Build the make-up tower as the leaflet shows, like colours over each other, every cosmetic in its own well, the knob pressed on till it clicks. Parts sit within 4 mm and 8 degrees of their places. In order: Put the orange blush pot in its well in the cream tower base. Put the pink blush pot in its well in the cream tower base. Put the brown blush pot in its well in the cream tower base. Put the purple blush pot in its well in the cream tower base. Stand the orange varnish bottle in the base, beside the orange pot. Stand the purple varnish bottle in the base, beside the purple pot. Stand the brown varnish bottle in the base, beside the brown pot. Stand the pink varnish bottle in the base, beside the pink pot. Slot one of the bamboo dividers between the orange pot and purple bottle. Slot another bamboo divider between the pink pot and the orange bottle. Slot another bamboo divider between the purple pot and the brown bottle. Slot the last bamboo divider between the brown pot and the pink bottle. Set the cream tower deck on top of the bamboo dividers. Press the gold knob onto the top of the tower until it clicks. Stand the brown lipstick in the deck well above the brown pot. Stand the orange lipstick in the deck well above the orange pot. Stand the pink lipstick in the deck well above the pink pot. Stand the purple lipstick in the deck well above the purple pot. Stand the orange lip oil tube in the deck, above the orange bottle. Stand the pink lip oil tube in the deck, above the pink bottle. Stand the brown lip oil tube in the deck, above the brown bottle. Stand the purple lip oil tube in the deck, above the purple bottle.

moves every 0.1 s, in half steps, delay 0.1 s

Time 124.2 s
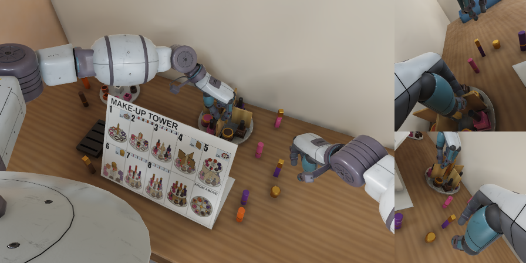C553 R569687357500600500482500598014t522534653i523582655m509554593e621604231 L517701418509599496403510524000t522452652i525431654m509445579e385625391

hold
Lt501494498i501506498
L500498500t499500500i500501500
Lt500501500i500499500
hold
Lt501501500i500499500
hold
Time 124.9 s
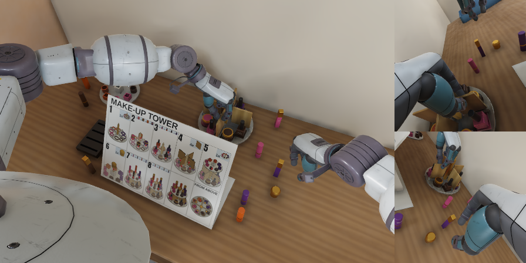C553 R569687357500600500482500598014t522534653i523582655m509554593e621604231 L517701418509599496403510524000t521453653i524429654m509445579e385625391

Lt500505500i499495500m500500501
Lt500507500i499494500m500500502
Lm500501509
L498496502m500501506
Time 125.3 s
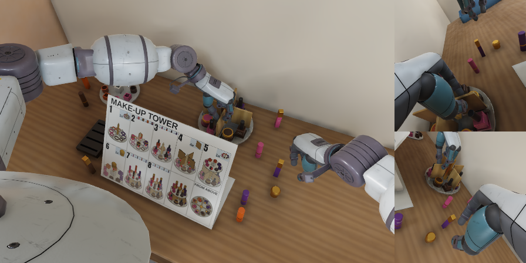C553 R569687357500600500482500598014t522534653i523582655m509554593e621604231 L517701418509599496403510524005t521460653i524423655m509445582e385625391

L493482506500498500500m500503506e492482500
L482466512500492500500t500503500i500498500m500502505
L454462526500480502500t500506500i499495500
L425472541498470502500t500509500i499492500e430464486
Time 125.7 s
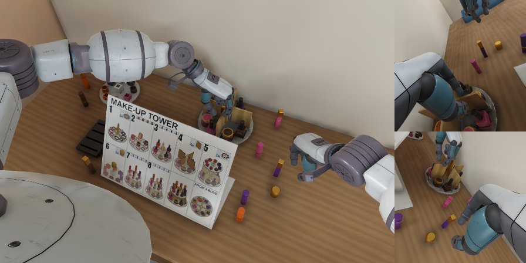C553 R569688357500600500482500598014t522534653i523582655m509554593e621604231 L511695422509600497401509515010t521464653i523419655m509448590e381620391

L407486553498464502500t500511500i499490500m499499502e421466482
L403498555498462502500i499492500e422472478
L403512555499460504500m500499502e428480477
L405512555498460502500m500499502e431480476
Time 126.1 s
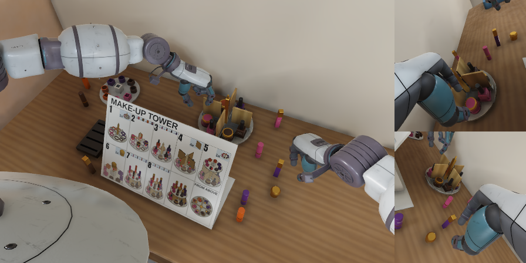C553 R568687358500600500482500598014t522534653i523582655m509554593e621603231 L493695432508600498401507491024t521473653i522411655m508447592e365615386

L403516555498460502500e435482475
L401518554500462502500e439484474
L403514555501462504500
L403518553501460504500
